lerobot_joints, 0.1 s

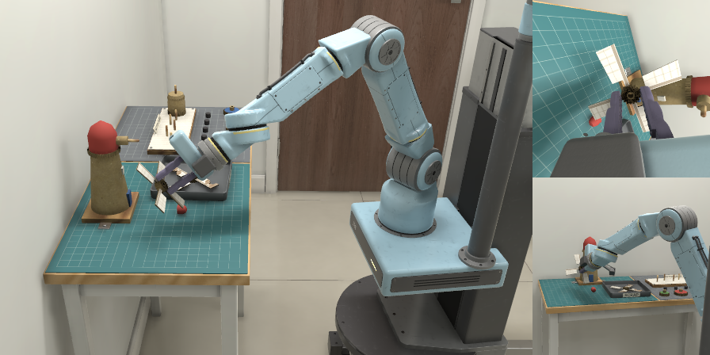R joints -33 25 -12 96 -58 5 -7, 674 246 94, 81 21 -54, 58 -19 79, 25. Torso joints 268. Base. Camera 644 1282 693, -13 -86 -49, -99 14 2
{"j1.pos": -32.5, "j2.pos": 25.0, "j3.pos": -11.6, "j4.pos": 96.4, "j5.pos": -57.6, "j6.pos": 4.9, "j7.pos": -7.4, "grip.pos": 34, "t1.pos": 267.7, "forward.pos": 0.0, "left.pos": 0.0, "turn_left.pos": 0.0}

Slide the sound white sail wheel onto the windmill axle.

{"j1.pos": -42.8, "j2.pos": 26.2, "j3.pos": -26.4, "j4.pos": 98.0, "j5.pos": -57.5, "j6.pos": -2.3, "j7.pos": -1.9, "grip.pos": 27, "t1.pos": 267.7, "forward.pos": 0.0, "left.pos": 0.0, "turn_left.pos": 0.0}
